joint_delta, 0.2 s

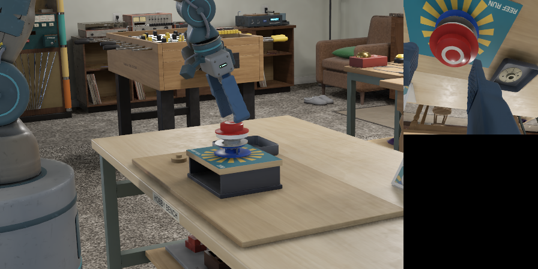R joints 1 14 122 12 26 -10, 534 15 176, 31 9 -95, 0 100 9, 69. Torso joints 145. Camera -70 -1352 460, 36 91 -22, 93 -37 -4

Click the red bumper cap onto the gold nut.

R502450507485542515500
